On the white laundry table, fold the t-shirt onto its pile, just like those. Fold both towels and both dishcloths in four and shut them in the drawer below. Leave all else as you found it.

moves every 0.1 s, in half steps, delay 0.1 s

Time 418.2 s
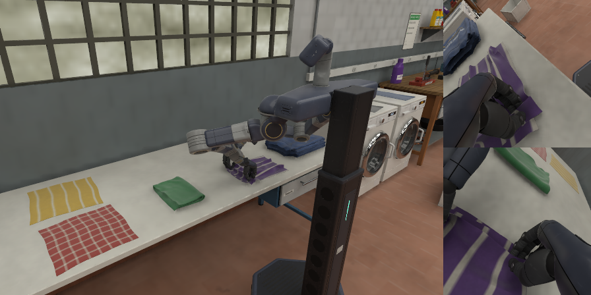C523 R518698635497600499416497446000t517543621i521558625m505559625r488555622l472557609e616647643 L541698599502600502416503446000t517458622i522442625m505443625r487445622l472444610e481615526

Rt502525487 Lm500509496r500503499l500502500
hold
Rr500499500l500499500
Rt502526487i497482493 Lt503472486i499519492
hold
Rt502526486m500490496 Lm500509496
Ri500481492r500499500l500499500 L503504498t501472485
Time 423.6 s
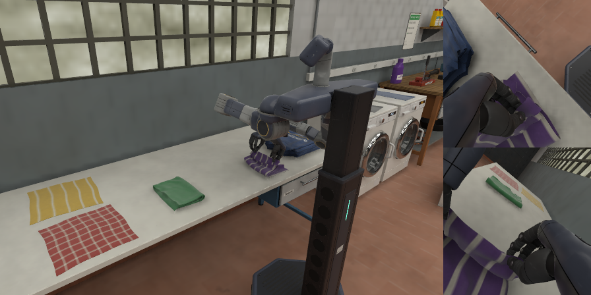C523 R554682658470593480421464450000t520544622i526557626m504555625r488550622l473552609e647655637 L577682622470593481421464450000t515457623i518442626m503445625r487450622l473449610e508592585

R521516511498500504500 L520516509498500504500
R520516509499500505500 L518514510498500504500t504470484
R517514508498500504500 L517514508498500504500
hold
R502500499500500500500 L503502498501500502500
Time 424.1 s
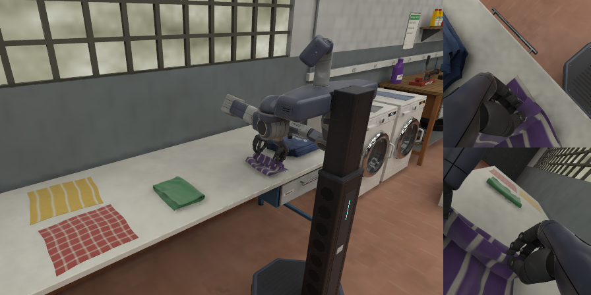C523 R559686661466591478423459451000t520544622i526557626m504554625r488550622l473552609e648657635 L582686625466591478423459451000t515457623i518442626m503445625r487450622l473449610e517595590

hold
L500498496
hold
hold
R498498497 L499498498
L498498497
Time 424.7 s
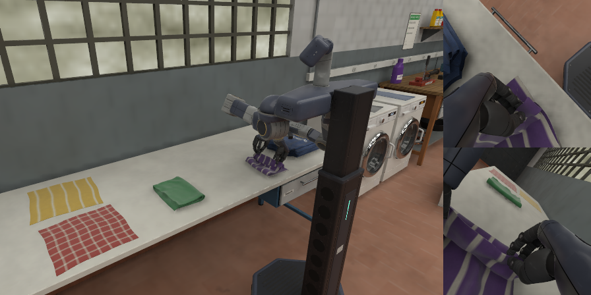C523 R559686661466591478423459451000t520544622i526557626m504554625r488550622l473552609e649657635 L582686625466591479423459451000t515457623i518442626m503445625r487450622l473449610e517595591

R498498497 L498498497
hold
hold
R505502501 L505502501
R509506504498500501500 L509506504498500501500
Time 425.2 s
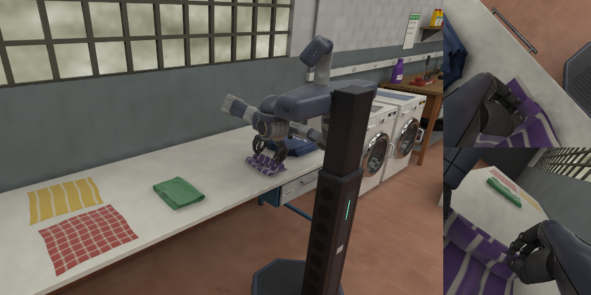C523 R558686661466591478423459451000t520544622i526557626m504554625r488550622l473552609e648657635 L581686625466591478423459451000t515457623i518442626m503445625r487450622l473449610e517595591

R512506504499500503500 L512506504
R512506504 L512506504
R510506505r500499500 L512506504501500502500
R510506505498500501500 L509506504
R509506504 L508508502
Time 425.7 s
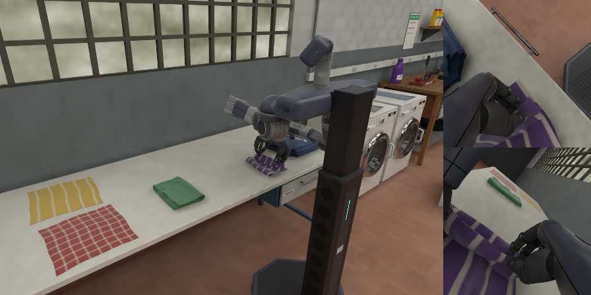C523 R561688663465591478423458451000t520544622i526557626m504555625r488550622l473552609e649657634 L585688627465591478423458451000t515457623i518442626m503445625r487450622l473449610e520597593

R507508503 L508508502
R505508501 L505508501
R505508501 L503508501500500500500
L502506499
hold
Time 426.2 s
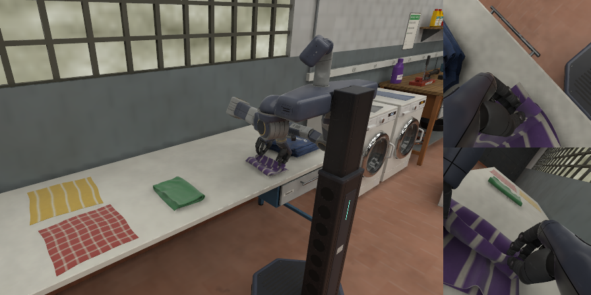C523 R563691664464590477424457452000t520544622i526557626m504555625r488549622l473552609e649657634 L586690628465591478423458451000t515457623i518442626m503445625r487450622l473449610e523599594

hold
L501498497
Rt500527486 Lt504471484
R500498496502500499500t499519491i494484494m501494497r499502500l500502500 L500498496t503479490i502517494m501507497r500499500l500497500
R498496497t497503499i495493497m500500499r499507500l499506500 L498496497t501495498i502507498m501501499r500494500l499493500
R497496495502500499500t496489502i496503499m500507500r500509500l500508500 L497496495501500497500t500509501i502497499m501494499r500490500l500492500
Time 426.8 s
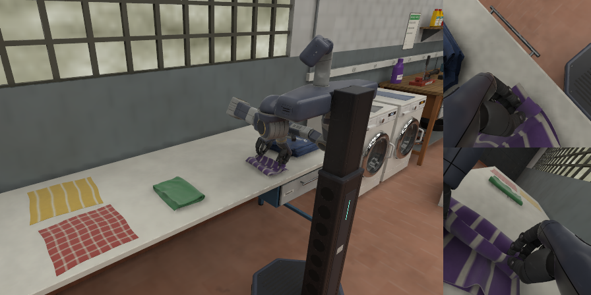C523 R563691664465591477423458451000t519544622i524558626m504555625r487550622l473553609e649657634 L586691628465591478423458451000t516457623i520442626m503445626r487449622l473447609e523599594

Ri497501499m500505501r500508500 L497496495t499508501i501499499m501497499r500493500
R497496495501500497500t497483502i498509500m500511501r500511500l501508500 L497498495502500499500t499515501i501491499m500490499r500492499l500491500
R498496497502500496500t499492501i499505500m500504500r500505500l500506500 L496496498503500498500t499508501i500496501m500496501r500495500l500493500e493492497
R498496497t500491500i500509500m500508500r500509500l500509500 L496496498t500510500i500491500m500491500r500490500l501492500
R497496495502500499500t500498500i501503500m500502500r500503500l500505500 L497496495502500499500t500503500i500496500m500496500r500494500l500494500
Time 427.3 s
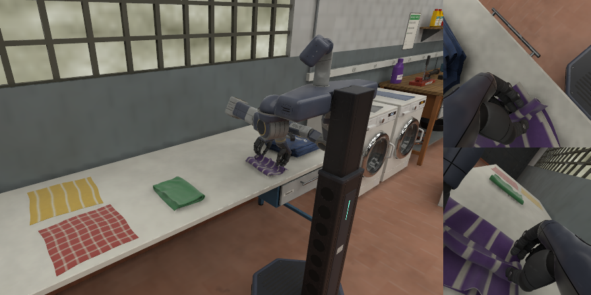C523 R563690664467592479423460451021t515529625i520564625m504564625r487564622l473565609e649657634 L586690628466592479422460451021t515471624i521436626m504436625r487437621l472435610e521599593

R497496495t500493500i501508500m500508500r500509500l500510500 L497498495501500497500t500507500i500492500m500492500r500491500l500491500
R497496495501500497500t500497500i500503500m500503500r500503500l500504500 Lt500503500i500497500m500497500r500497500l500495500
Rt500491500i500509500m500509500r500509500l500509500 L498496497502500499500t500508500i500492500m500492500r500492500l500491500
R497496495502500499500t500497500i500503500m500503500r500503500l500502500 L497496495502500499500t500503500i500497500m500497500r500497500l500497500
R497496495503500498500t500491500i500508500m500509500r500509500l500508500 L497496495501500497500t500509500i500492500m500492500r500492500l500492500
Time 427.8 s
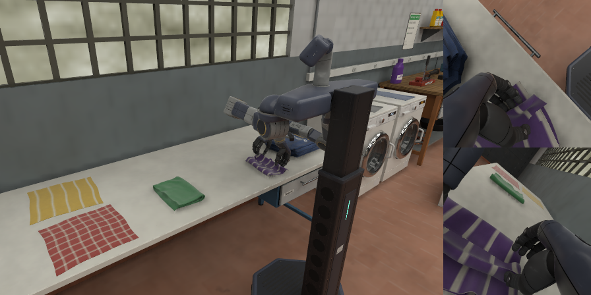C523 R562690663468592479422462451039t515520625i521574625m504574625r487574622l473576609e649657635 L585689627468592480422462451039t515480624i521426625m504426625r487426622l473423610e520598592

Rt500497500i500502500m500502500r500503500l500503500 L497496495501500497500t500504500i500497500m500497500r500497500l500497499
R498496497501500497500t500491500i500509500m500509500r500509499l500507500 L497496495503500498500t500509500i500491500m500492500r500491500l500491499
R497496495501500497500t500497500i500503500m500502500r500502499l500503500 Lt500503500i500497500m500497500r500497500l500497500
R497496495t500491500i500509500m500509500r500509500l500507500 L498498497t500509500i500492500m500491500r500491500l500492500
R497498495502500499500t500497500i500502500m500502500r500502500l500503500 L498498497501500497500t500503500i500498500m500497500r500497500l500498500
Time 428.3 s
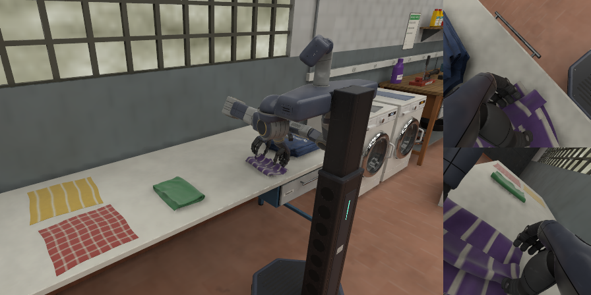C523 R561689663470593481421464450055t515512625i521582625m504582625r487582621l472584609e649656635 L584689627469593481421464450056t515488624i521418625m504418625r487417622l472415609e517598591

R498496497t501491500i500509500m500509500r500509500l501506499 L497496495t500509500i500491500m500491500r500491500l500493498
R497496495501500497500l500505498e503492510 L497496495501500497500m500494500
Rl500506498e503494510
Rt500498500
hold
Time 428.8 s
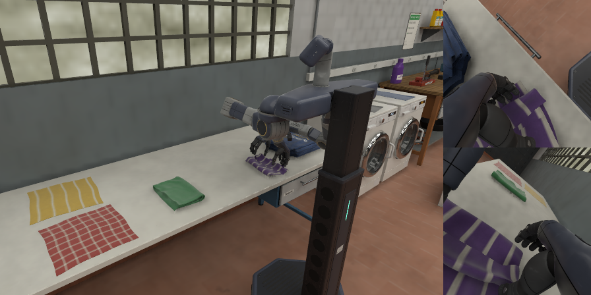C523 R561689662471594481421466450074t515502625i521592625m504592626r487592622l473591608e649656636 L584688627471594481420466450075t515498624i521408625m504408625r487407622l473409609e516598590

hold
R499496494510500489500 L495498496507500489500
R497494490517500478500 L491496496514500477500e452510468
R494494487517500473500 L490496495518500472500
R494496487517500473500 L490498495518500472500
R495496489518500472500 L492498495517500473500
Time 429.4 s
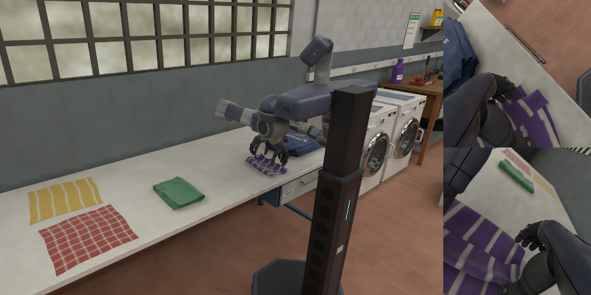C523 R561688661484598490417481447075t515502625i521592625m504592625r487592621l473593608e649653638 L583688627484598490417482448075t515498624i521408625m504408625r487407622l473409609e507600584

R495494489517500473500 L493496497517500473500
R495496489517500473500 L492496495517500473500e458540446
R495496489517500473500 L491498496517500473500e462548441
R496496486517500473500 L491498496517500473500e467564434
R497498488518500475500t500499500l500501500 L492498495517498473500r500501500e475574428
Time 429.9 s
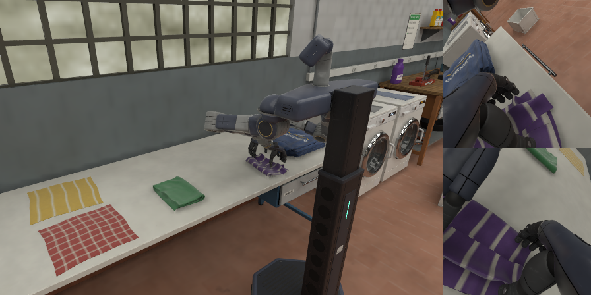C523 R561688660510599506416512447075t515502625i521592625m504592625r487592621l473593608e645648645 L582687627510599506416512447075t515498624i521408625m504408625r487407622l473409609e495611570

R498504492513500483500t500500499 L495506496514498480500
R500512496507500489500t500499500r500499500 L498514497509500488500t500499500
R501516497505500490500t500504500i500497500m500498500r500494500l500498501 L501516497506500491500i500501500m500501500
R499516498506498491500t500502500i500499500m500500499r500497500 L501516497505500492500i499500500l499498499
R499516498506500491500t500506500i500498500m500499500r500496500l500495501 L499516498505500492500t501495500i500503500m500502500
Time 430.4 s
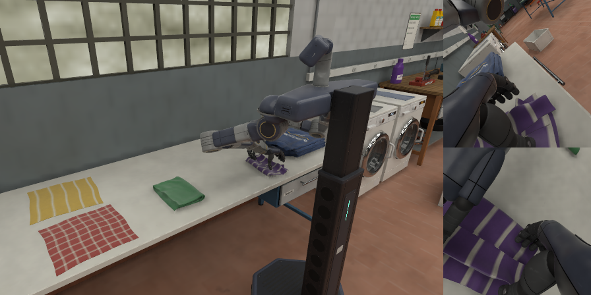C523 R561690658527595516420531449074t515502624i521591625m504591625r487590621l473593608e640644649 L581690627527595517420532449075t515498624i521408625m504408625r487408622l473409609e492628555

R501514497505500492500t499500500r501500500l500498501 L499514498505500492500t500499500i500499500m500501500r500502500l500499500
R507508500503500493500t500499500m500499500r500502500l500502500 L508508502505500492500t500495500i500503500m500502500r500506500l500502500
R516502507504500495500t500499500r500501500l500501500 L516502507504500495500t500499500i500499500m500500501r500503500l500499500
R521500511502500496500i500499500m500498500r500501500l500501500 L520500509502500496500t500495500i500503500m500501500r500504500l500502500
R521500511502500496500m500500501r500498500l500499500e510492505 L522500510502500496500t501500500i500499500r501500500l500499500
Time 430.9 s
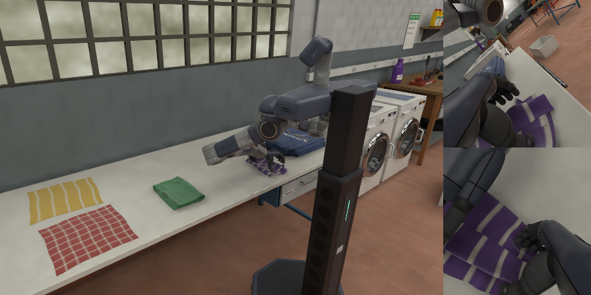C523 R562693659533592521422539450070t515504624i521590625m504590625r487589621l473591609e638644650 L582692628533592521422539450069t515494624i521410625m504410625r487412622l473411609e496638549

R519498512502500496500t500505500i500497500m500499500r500495500l500496500 L521498511502500496500t500496500i500502500m500502500r500503500l500503500
R519498512502500496500t500502500m500497500r500499500l499500500 L520498509502500496500t500501500i500503500m500502500r500499500l500499500
R520500509502500496500t500505500i500497500m500498499r500496500l499499499 L520498509502500496500t500496500i500502500m500501500r500502500l500503500e512508512
R519498507502500496500t500501500m500497500r500501500l499503499 L518498510502500496500t500501500i500503500m500502500r500499500l500499500
R520498509502500496500t500504500i500498500m500499500r500496500l499498499 L518498510503500498500m500502500
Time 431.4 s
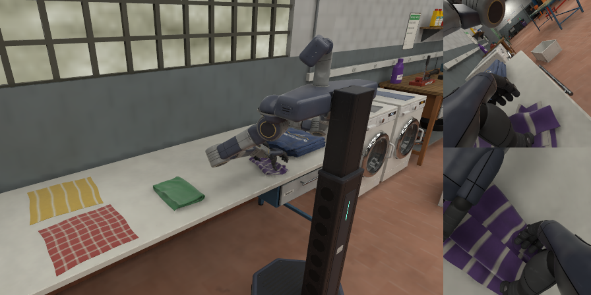C523 R567693663536591522424542451064t515508624i521587625m504587625r487586622l473586610e641643650 L588692631536590523424543451064t515491624i521413625m504412625r488414622l473412609e500642552

R521498511502500496500t500499500i500499500r500499500l499503499 L520498509503500498500t500501500i500502500m500503500r500501500l499500500
R521498511503500498500t500504500i500497500m500499500r500496500l500498499 L521498511t500495500m500501500r500504500l500505500
R519500512503500498500t500499500i500499500m500500501r500500501l500501499 L521500511501500497500t500498500i500502500m500502500r500502500l500502500
R519500512t500505500i500497500m500499500r500497500l500497499 L521500511502500496500t500495500i500503500r500505500l500504500
R520498509501500497500t500501500m500497500r500501500l500501500 L520498509t499500500m500503500r500501500l500500499
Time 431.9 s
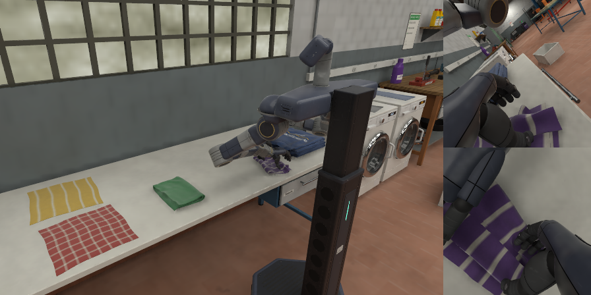C523 R573692666538589525425546452059t515511625i521585625m504586625r488582622l473584610e645642650 L593692635538589524425545452059t515489624i521415625m504415625r488416622l473415609e503644555

R520498509502500496500t500504500m500499500r500497500l500498500 L520498509503500498500t500496500m500501500r500504500l500504500
R521498511t500499500i500498500m500497500r500501500l500501500 L520498509502500496500t500501500r500501500l500500499
R521498511501500497500t500503500i500498500m500499500r500496500l500496500 L520498509t500496500i500502500m500501500r500504500l500504500e514506512
R520500509502500496500t499500500i500498500m500497500r500500499l500501500 L521498511502500499500t500501500i501500500m500501500r500501500l500500501e514502515
R520500509t500504500i500498500m500499500r500496500l500497500 L519498512503500498500t500495500i500502500m500502500r500503500l500502500e514506512
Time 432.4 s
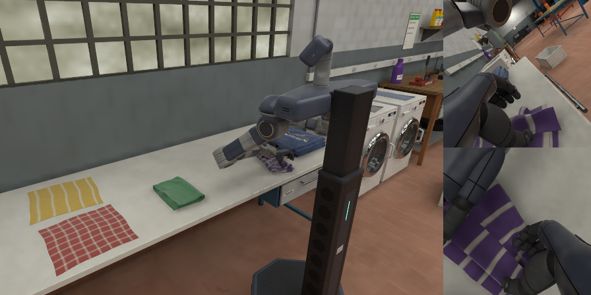C523 R579692670540588525426548453054t515513625i521582625m504583625r488581622l473582609e648642650 L599692638541588525426548453055t515487624i521418625m504417625r488420622l472418609e508646558

R518496510501500497500t500499500m500498500r500502500l500501500 L520498509502500496500t500501500m500502500r500498500l500498500
R517490508501500497500t500499500l500501500 L516492507
R513486506 L511484507
R510482505 L510482505
R509480504501500502500 L511480503
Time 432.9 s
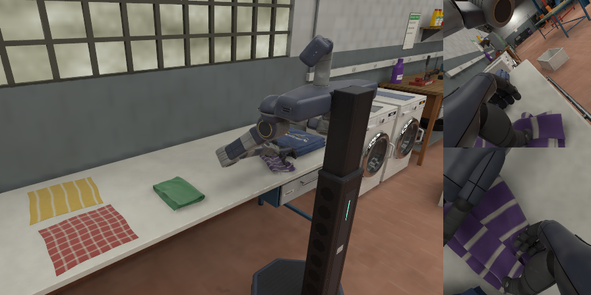C523 R583691673542587527427550453052t515514625i521580625m504581625r488581622l472583609e651641650 L603691642542587526427550454052t515486624i521420626m504419625r488420622l472417609e510646562

R505466501495500508500e512488504 L507466500495500508500
R501452497490500515500e515488505 L501452497492500517500e466374579
R498448497488500519500 L498448497488500519500e476346583
R499448498488500519500 L499448494486500520500e502352572
R498446497488500519500 L499446494488500519500e512368551
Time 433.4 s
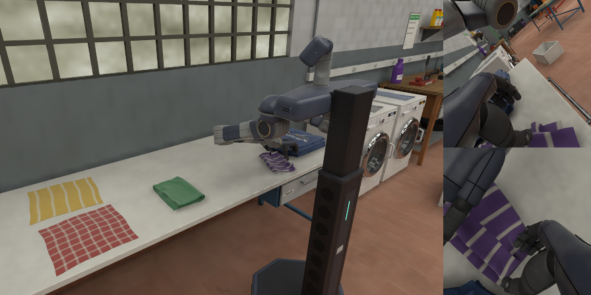C523 R584681673533592521423540451052t515514625i521580625m504580625r488581622l472583609e655639651 L604681642534592521422540451052t515487624i521420626m504419625r488419622l472417609e506622577

R500450496487500517500 L497448495489498516500
R500470496492500510500 L498468497493498511500
R498490497
hold
hold
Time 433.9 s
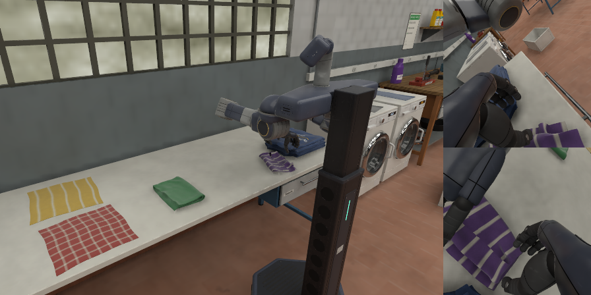C523 R583672673522597513419526448052t515514625i521580625m504580625r488581622l472583609e657638651 L603672642522597514419526448052t515487624i521420626m504419625r488419622l472417609e509598586

R495510496499506505500t500504500i500496500m500496500r500496500l500497500 L485510490498506504500t500496500i500504500m500504500r500504500l500504500
R490520495496510509500t501507500i500497500m500498500r500494500l500494500 L472520484495510508500t500493500m500502500r500506500l500506500
R487524494495512510500t500503500i500497500m500497500r500497500l500498500 L466524483495512508500t500497500m500503500r500503500l500503500
R485524495495512510500t500504500i500495500m500495500r500495500l500496500 L465524484497512507500t500496500i500505500m500505500r500505500l500505500
R487526494495512510500t500504500r500495500l500496500 L464524482495512508500t500496500i500505500r500505500l500505500
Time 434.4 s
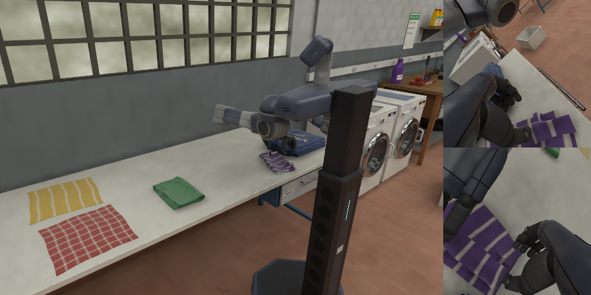C523 R581675672517598510414520453044t515518625i521577625m504578625r488576622l472578609e657642648 L598675639518598510414521453044t515482625i521423626m504422625r488424622l472422609e505605582

R487526494497510511500t500508500i500492500m500492500r500491500l500492500 L465524484496512509500t500492500i500509500m500508500r500505500l500508500e489518486
R487524494497510511500t500505500i500495500r500495500l500496500 L465524484496512509500t500496500i500506500r500505500e490512487
R489524493495512510500t500507500i500492500m500492500r500495500l500493500 L465524484496512509500t500493500i500506500m500508500r500505500l500505500
R487524494495512510500i500495500r500495500 L465524484496510509500i500506500r500505500l500505500
R487524494496510509500t500505500i500495500m500494500r500495500l500495500 L466524486495510508500t500495500i500506500m500506500r500505500l500505500
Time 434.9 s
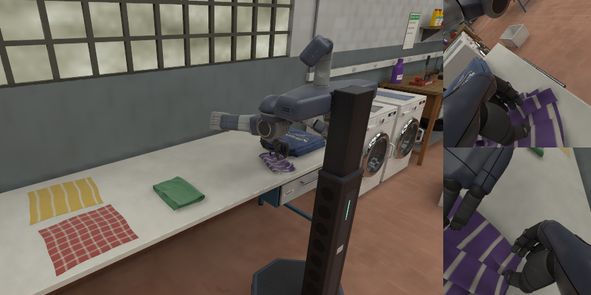C523 R577683671508600503408509462027t515526625i521568625m504568626r488568622l472571609e657648642 L588683635511599505408512462028t515475625i521433626m504432626r488432622l472431609e502611577

R492524495497506507500t500505500i500496500m500496500r500495500l500495500 L480526491t500495500m500505500r500505500l500504500
R498526497t500507498i500496499m500498499 L495526496499502503500t500495499i500503499m500502499r500504500
R501526497t500502500i500498500m500499500 L501526497t501488497i500507498m500503499
R501526497t500507498i500496499m500497499 L501526497t500499500i501500500m500501500e504512500
R501524497t500498500i500501500m500501500 L501526497i500498501e506518499
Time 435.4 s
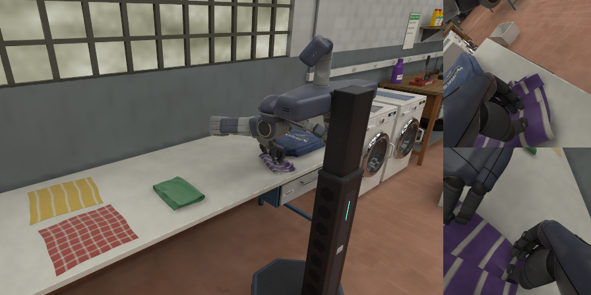C523 R575690671503600500406503466012t516534624i521561625m504562625r488561622l472563609e657653637 L583690634507600502406508467010t516465624i521441625m504439625r488438622l472436609e502616576

R500524496t500498500i500501500m500500501 L501526497e506520499
R501526497m500501501 L501524497e506518499
R501524497r500498500l500498500 L499524498e506516499
R501514497t500504499i500498500m500499499r500495500l500495500 L499514498
R501504497t500497501i500503501m500504500r500504500l500504500 Lt499504500i500497500m500496500r500497500l501497500
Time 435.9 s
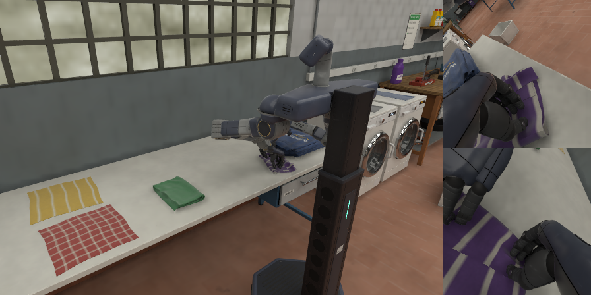C523 R575698671503600501406503466013t515533624i521561625m504561625r488561622l472563609e656655635 L583697634507600502406508467012t515466624i521439626m504439625r488439622l472436609e503620576

R499502498i500505501 L498504497t499505500
R496502498t500494501i500508501m500507501r500507500l500507500 L496504498t499507500i500497500r500497500l500497500
R495502496t500494500i500509500m500508500r500505500l500505500 L493502497t500510501i500496500m500496500r500496500l500496500
R495502496m500507501r500503500l500503500 Lt500512501i500495500m500496500r500496500
R495502496t500492500i500511500m500510501r500505500l500505500 L495502496t500515501i500492500m500494500r500494500l500495500
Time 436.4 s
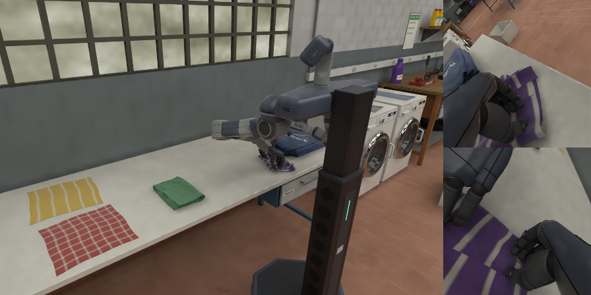C523 R575698670503600501406503466021t515529624i521565625m504565625r488566622l472568610e656655635 L583698634507600502406508467018t515468623i521436625m504435625r488435622l472432609e503620575

R495502496t500492500m500509501r500504500 L494502494t500513501i500495500m500496500r500496500
R495502496t500490499i500511500m500511500r500506500l500506500 L492502495t500515501i500495500m500495500r500495500l500494500
R494502494t500494500i500510500m500510500r500505500l500505500 L492502495t500513501i500496500m500495500r500495500l500495500
R494502494i500510500m500511500r500506500l500506500 Lt501514500i500495500m500494500r500494500l500494500
R495500496t500496501i500511500m500511501r500507500l500507500 L494504494t501512500i500496500l500496500
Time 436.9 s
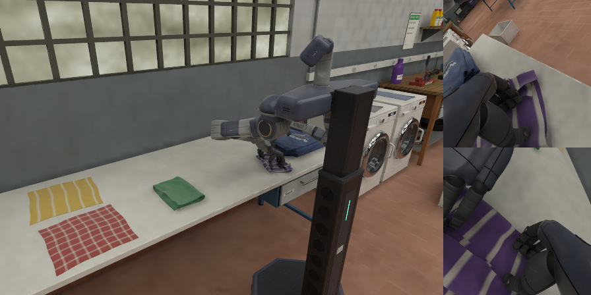C523 R574698670503600501406503466044t515518624i521577625m504577624r488574622l472576610e655655635 L582697633507600503406507467040t514483624i521427625m504427625r488427622l472424609e502620575

R495500496 L492504495t501512499i500494500m500495500r500495500l500495500
R494502494t500494500i500508500m500509501r500506500l500506500 Lt501511500i500494500m500494500r500495500l500495500
R494502494m500506501 L494504494500500500500t501512500i500492500m500492500r500494500l500495500
R495502496t500494500i500506500m500507501r500505500l501505500 L494504494t501512500i500490500m500490500r500494500l500494500
R495502496i500504500r500504500 L492504495i500491499m500491500r500495500
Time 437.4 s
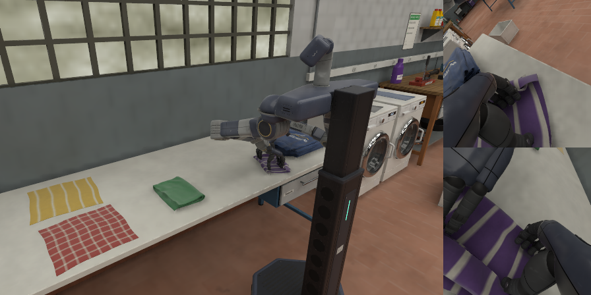C523 R573698670503600501406503466062t515512624i521589625m504588625r488583622l472585610e655655635 L581697633507600503406507467059t515493624i521419625m504419625r488418622l472416609e502620574

R495502496t500494500i501505500m500507500r500506500 L492504495t501512499i500490499m500490500r500494500l501497500
R495502496i501502500r500504500l500503499 Lt501509499i500496500m500492500
R495502496t500493500i501504500m500508500r500505500l500505498 L494504494500500500500t501509499i500498501m500492500r500495500l500495498
R495502496t499493500i500502500 L492504495t501506499
R495502496t499491499i500504500m500508500r500506500l500505498 L492502495500500500500t501507499i500497500m500493500r500495500l499494498
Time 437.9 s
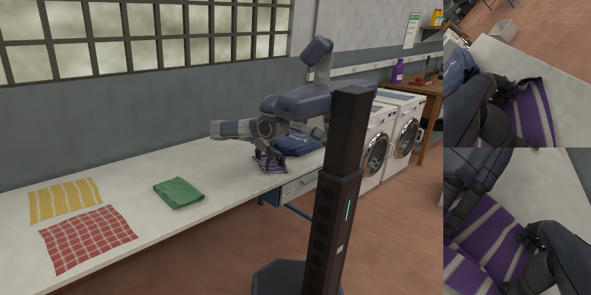C523 R571698669503600501406503466074t515505625i521594625m504594624r488590622l473591609e654655636 L580697633506600502406507467082t515503624i521408625m504406625r488410622l473410609e501620574

R495502496t500496500m500506501l499505498 Lt501504500l499494498
R495502496t500496500i500502500m500508501r500506500l499507497 L495502496t501506500i500495500m500493500r500494500l499493497
R497502495i500500501 L495502496t501504500
R497502495t500496500i500502501m500508500r500505500l499506497 L494502494498500501500t500506499i500494500m500494499r500494500l500495498
R494502494 Lt500503499i500497500
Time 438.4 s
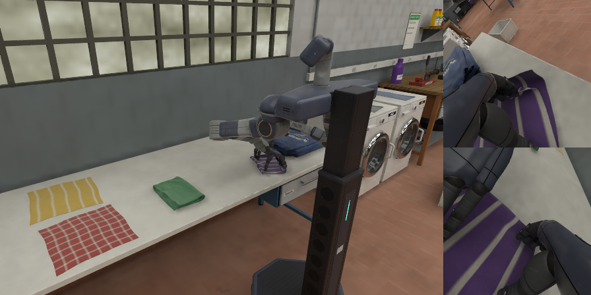C523 R571697669502600501406502466089t515496624i521599625m504602625r487598622l473596607e654655636 L579697632506600502406506466095t516510624i521403626m504397625r487403622l472404607e501620573

Rt500495500i500503500m500507500r500505500l499506497e500494507 L495502496t500505498i500495499m500499500r500495500l500494497
R495502496i499502499 L495500496t500503499m500502501
R495502496t500496499i499505499m500506500r500505500l500506497 L495500496t500504499i500496499m500500501r500496499l500495497
Rl500505497 L495500496i500497500r500496499
R497502495 Lt500501499m500498500
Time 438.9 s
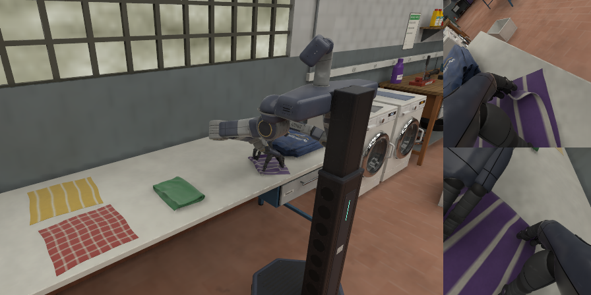C523 R569698669502600501406502466096t515490624i521603625m504609625r487604622l472601604e654654636 L577697632505600502406505466096t516515622i521396625m504395625r487396622l472398604e500620572

Ri500501500m500499500
Lt499498500
Rm500497501 Lt499498501
Lt499497501
Rm500496501 Lt500497501
Rm500496501 Lt500497501
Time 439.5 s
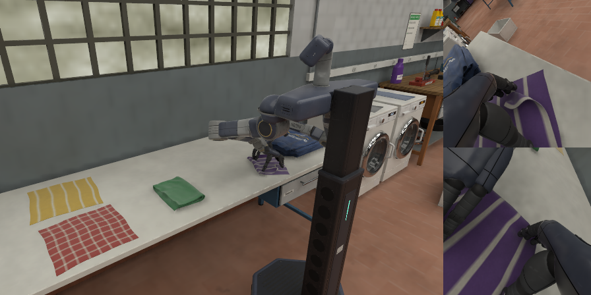C523 R569698668502600501406503466096t515488623i521606624m504610625r487606622l473603603e653654636 L577697632505600502406506466096t515515622i521396625m504394625r487393621l473398604e500620572

Rm500495501 Lt500497501
Rm500495501
Rm500494501 Lt500497501
hold
Rm501494501
Lt500499500
Lt500501499
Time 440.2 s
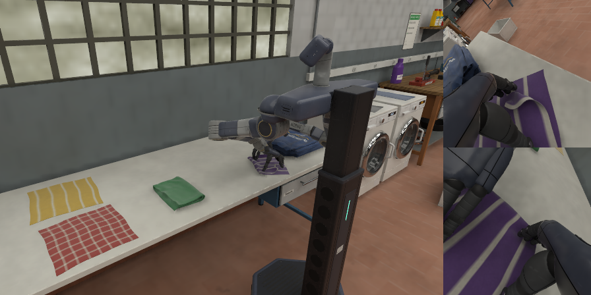C523 R569698668502600501406502466096t515488623i521606624m504607625r487606622l473603603e653654636 L577697632505600502406505466096t515512622i521396625m504394625r487393621l473398603e500620572

Lt500503499
Rm500495501 L501498497501500497500t500501499i500501500m500503500r500503500l499499500
L496492498504500488500t499501499
L495486499508500479500t500495502i500502500m500505500r500504500l500502501e485538460
L495482499509500476500t500488505m500501501r500505500l500504502
L495482499509500476500t501479506i500504501m500503501r500505500
